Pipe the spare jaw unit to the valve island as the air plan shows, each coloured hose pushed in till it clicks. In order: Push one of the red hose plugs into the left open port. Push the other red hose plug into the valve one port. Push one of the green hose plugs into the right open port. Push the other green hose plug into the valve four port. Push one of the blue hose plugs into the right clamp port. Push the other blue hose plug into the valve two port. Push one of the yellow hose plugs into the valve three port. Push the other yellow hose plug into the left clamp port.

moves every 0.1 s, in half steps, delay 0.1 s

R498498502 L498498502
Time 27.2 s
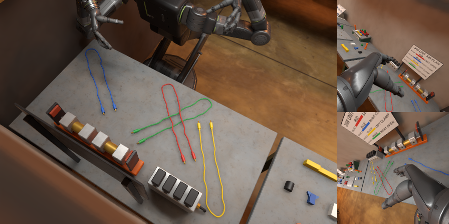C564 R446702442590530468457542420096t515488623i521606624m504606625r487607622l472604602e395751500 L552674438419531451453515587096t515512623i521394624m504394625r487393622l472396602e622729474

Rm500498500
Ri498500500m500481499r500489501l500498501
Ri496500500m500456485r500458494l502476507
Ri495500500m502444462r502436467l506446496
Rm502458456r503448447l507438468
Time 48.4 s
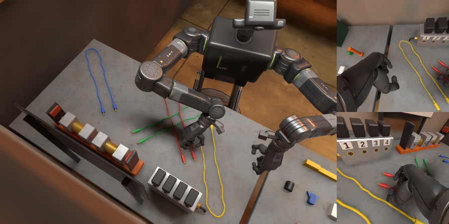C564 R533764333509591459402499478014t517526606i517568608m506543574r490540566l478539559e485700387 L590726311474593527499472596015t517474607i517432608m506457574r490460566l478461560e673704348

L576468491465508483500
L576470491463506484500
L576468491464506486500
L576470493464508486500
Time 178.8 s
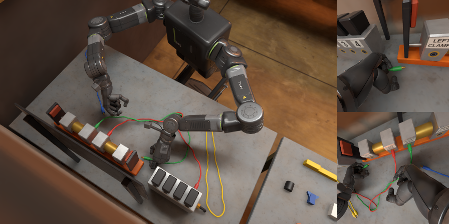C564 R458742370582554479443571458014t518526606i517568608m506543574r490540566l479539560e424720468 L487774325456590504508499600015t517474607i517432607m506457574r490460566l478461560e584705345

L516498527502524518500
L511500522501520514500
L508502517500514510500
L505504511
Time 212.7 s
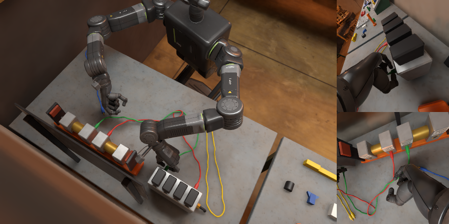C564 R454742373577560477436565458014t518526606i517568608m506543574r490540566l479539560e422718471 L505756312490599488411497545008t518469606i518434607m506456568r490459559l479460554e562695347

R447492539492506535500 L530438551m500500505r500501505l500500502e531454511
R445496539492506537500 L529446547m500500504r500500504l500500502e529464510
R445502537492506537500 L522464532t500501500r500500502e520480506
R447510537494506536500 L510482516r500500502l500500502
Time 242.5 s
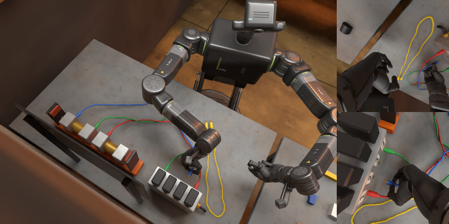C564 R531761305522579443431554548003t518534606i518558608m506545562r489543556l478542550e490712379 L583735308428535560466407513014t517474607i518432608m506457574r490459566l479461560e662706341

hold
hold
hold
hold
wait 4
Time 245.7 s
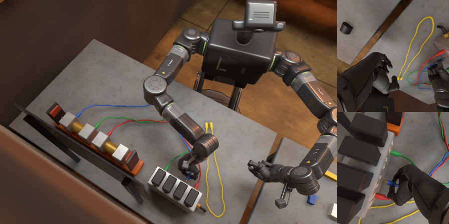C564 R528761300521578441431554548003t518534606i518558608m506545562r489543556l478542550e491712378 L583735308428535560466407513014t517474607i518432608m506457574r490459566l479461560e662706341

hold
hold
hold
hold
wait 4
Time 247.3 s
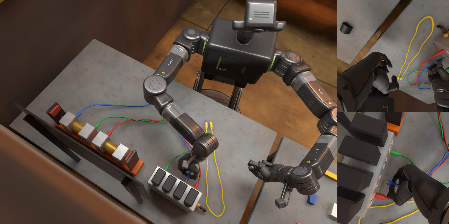C564 R528761300521578441431554548003t518534606i518558608m506545562r489543556l478542550e491712378 L583735308428535560466407513014t517474607i518432608m506457574r490459566l479461560e662706341

hold
hold
hold
hold
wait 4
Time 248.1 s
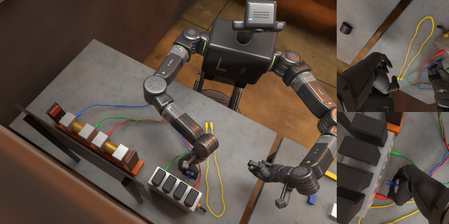C564 R528761300521578441431554548003t518534606i518558608m506545562r489543556l478542550e491712378 L583735308428535560466407513014t517474607i518432608m506457574r490459566l479461560e662706341

hold
hold
hold
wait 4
R495498495
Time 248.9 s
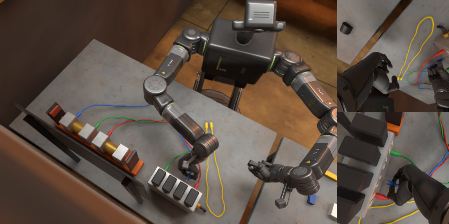C564 R528761300521578441431554548003t518534606i518558608m506545562r489543556l478542550e491712378 L583735308428535560466407513014t517474607i518432608m506457574r490459566l479461560e662706341

R491498490498502500500
R489500488
R490498490
R492498494
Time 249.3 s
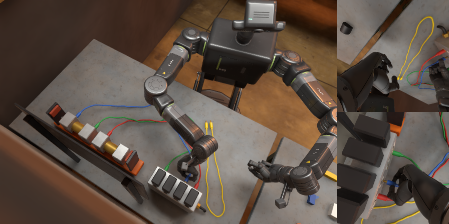C564 R527761298520578440431555548003t518534606i518558608m506545562r489543556l478542550e492712378 L583735308428535560466407513014t517474607i518432608m506457574r490459566l479461560e662706341

Rt502512494i503487492
Rt502515492i503484489
Rt503517491i504483488
Rt503519489i504481487
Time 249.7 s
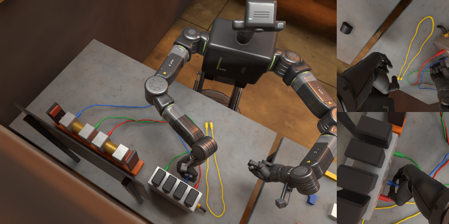C564 R527761297520578440431555548002t517534606i519557607m506545562r489543556l478542550e492712378 L583735308428535560466407513014t517474607i518432608m506457574r490459566l479461560e662706341

R495496497t504523486i504479484
R494494491502500500500
R491494488t504523485i504478485
R491494486502502498500
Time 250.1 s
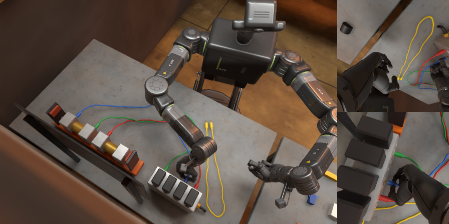C564 R526761297520578441431554549001t516535605i519557607m506545562r489543556l478542550e493712377 L583735308428535560466407513014t517474607i518432608m506457574r490459566l479461560e662706341

R491494486502502498500
R490494484
R490494484502502498500
R490494482
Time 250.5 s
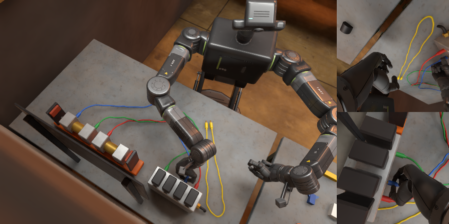C564 R526761296521579443433554550001t514536605i519558607m506545562r489543556l478542550e495712377 L583735308428535560466407513014t517474607i518432608m506457574r490459566l479461560e662706341

R490494482502504500500
R493494487502504500500
R493494489502504498500
R493494489500502498500
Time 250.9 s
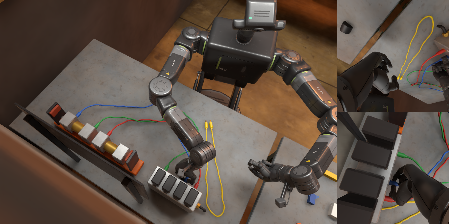C564 R525761295520580444435554554001t514536605i519558607m506545562r489543556l478542550e497712376 L583735308428535560466407513014t517474607i518432608m506457574r490459566l479461560e662706341

hold
R491494490498500500500
hold
R494494491
R495496497497496503500
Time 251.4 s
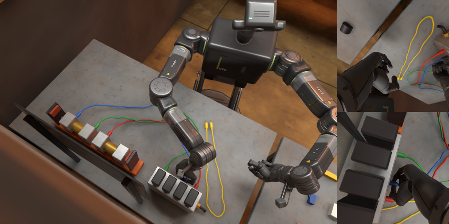C564 R525761295520580444436554555001t514536605i519558607m506545562r489543556l478542550e497712376 L583735308428535560466407513014t517474607i518432608m506457574r490459566l479461560e662706341

R499496504493494504500
R502498510493494504500
R503498512495494503500
hold
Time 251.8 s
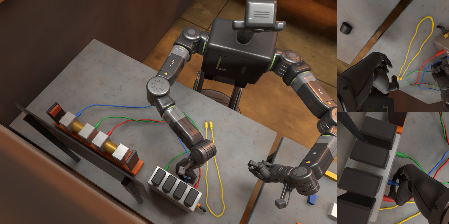C564 R526761295519578441432554550001t516536605i519558607m506545562r489543556l478542550e494712377 L583736307428535560466407513014t517474607i518432608m506457574r490459566l479461560e662706340

Rt504521487i504478486
Rt504523485i504476484
hold
hold
Rt504521486i504479485m500499501l501500501
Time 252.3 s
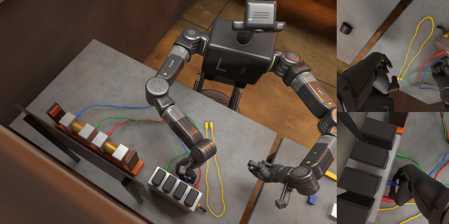C564 R525761295520578441432554549001t516535606i519557608m506545562r489543556l478542550e494712377 L583736308428535560466407513014t517474607i518432608m506457574r490459566l479461560e663706341

Rt503511495i502490493m500499505r501498503
Rt501499500i499503499m500499507r500499505l501498505
Rt501494502i498508500m500498509r500498506l501498508
Rt500493502i497508500m500499508r500499504
Rt500493502i498506500r500500502
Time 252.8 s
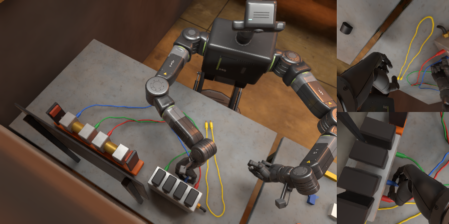C564 R526761296520578441432554549006t518531607i518563608m506543571r490541562l479539557e494712377 L583735308428535560466407513014t517474607i518432608m506457574r490459566l479461560e663706341

Rt499498499i499502500r500500502
Rt500501498i500499500r500500502l500500501
R496488509r500500502
R490468521r500500502
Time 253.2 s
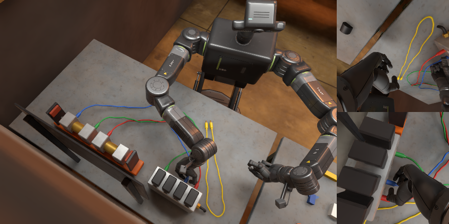C564 R526761296520578441432554549011t517528607i517566608m507543574r490541564l479539559e493712378 L583736308428535560466407513014t517474607i518432608m506457574r490459566l479461560e662706341

R492450537t500498500i500503500
R502440555
R512442561
R514450554
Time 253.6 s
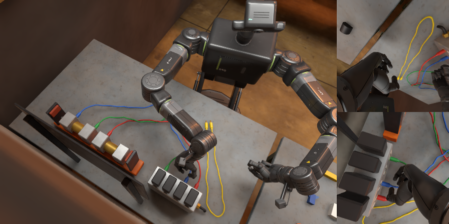C564 R526751304520578441432554549014t517527606i517568608m506543574r490541566l479539560e487706382 L583735308428535560466407513014t517474607i518432608m506457574r490459566l479461560e663706341

R514466542499504496500t500499500
R511482528497510488500
R507492523495516479500
R507496523494520473500
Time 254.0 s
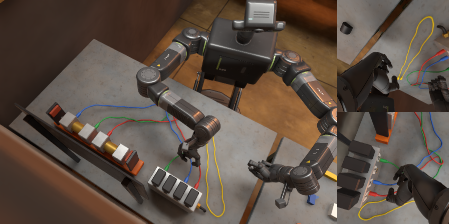C564 R528745312521576439437558551015t517526606i517568608m506543574r490541566l479539560e483706384 L583736308428535560466407513014t517474607i518432608m506457574r490459566l479461560e662706341

R510496524493524471500
R512494526495526468500
R510494526497528468500
R510494526497528470500
